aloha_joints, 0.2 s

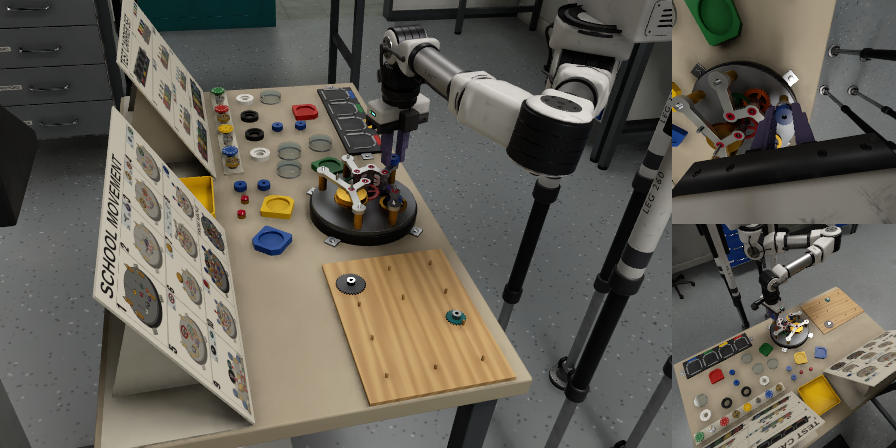R joints -55 98 85 139 81 87 -10, 544 -82 88, -1 0 -100, -96 -29 1, 22. Torso joints 652. Base. Camera 920 882 702, -21 -77 -61, -97 24 4
[-0.968, 1.706, 1.490, 2.427, 1.414, 1.518, -0.181, 0.20, 0.652, 0.000, 0.000, 0.000]

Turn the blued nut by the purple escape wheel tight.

[-0.964, 1.665, 1.478, 2.425, 1.431, 1.562, 0.365, 0.00, 0.653, 0.000, 0.000, 0.000]
